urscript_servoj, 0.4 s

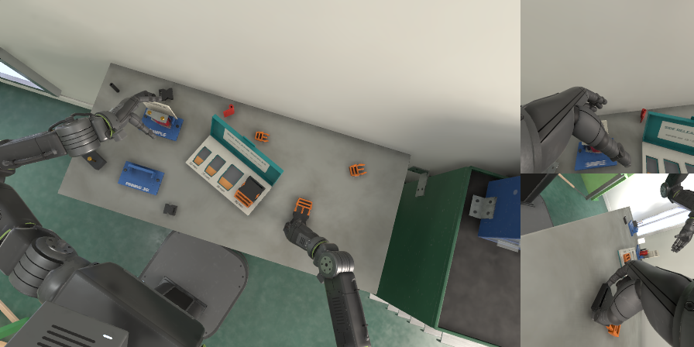R joints 48 68 -71 110 105 -43 -94, 443 -208 863, 42 13 -90, -29 96 0, 29, tips 12 11 104, 12 69 105, 5 38 53, -9 35 47, -18 35 43. L joints 6 75 1 137 54 -68 92, 460 271 1062, 29 -51 -81, -86 -51 0, 81, tips 13 10 103, 18 -89 104, 3 -90 105, -11 -90 102, -24 -88 86. Torso joints 734. Base. Camera 370 -91 1911, 14 7 -99, 56 -83 2
servoj([0.8361, 1.1952, -1.2381, 1.9193, 1.8260, -0.7528, -1.6319]) # right
rq_move(163) # right
set_thumb([0.012, 0.011, 0.104]) # right
set_index([0.012, 0.069, 0.105]) # right
set_middle([0.005, 0.038, 0.053]) # right
set_ring([-0.009, 0.035, 0.047]) # right
set_little([-0.018, 0.035, 0.043]) # right
servoj([0.1127, 1.3140, 0.0209, 2.3992, 0.9378, -1.1784, 1.6098]) # left
rq_move(0) # left
set_thumb([0.013, 0.010, 0.103]) # left
set_index([0.018, -0.089, 0.104]) # left
set_middle([0.003, -0.090, 0.105]) # left
set_ring([-0.011, -0.090, 0.102]) # left
set_little([-0.024, -0.088, 0.086]) # left
set_torso([0.734])
set_base([0.000, 0.000, 0.0000])

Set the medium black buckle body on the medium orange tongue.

servoj([0.8927, 1.1102, -1.2450, 1.7837, 1.9179, -0.8743, -1.7897]) # right
rq_move(210) # right
set_thumb([0.014, 0.026, 0.103]) # right
set_index([0.014, 0.055, 0.103]) # right
set_middle([0.005, 0.037, 0.053]) # right
servoj([0.1200, 1.3147, 0.0170, 2.3988, 0.9406, -1.1804, 1.6098]) # left
set_torso([0.733])
set_base([0.000, 0.000, -0.0001])
